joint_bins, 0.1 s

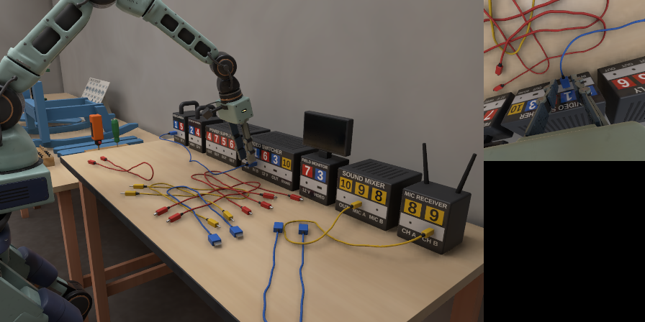R joints 13 38 -4 90 11 37 -23, 637 -152 80, 29 -1 -96, 2 100 0, 34. Torso joints 315. Base. Camera -68 -1044 415, 58 76 -30, 79 -61 0

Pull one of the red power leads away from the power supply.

116 125 117 130 126 132 152 63 128 128 128 128
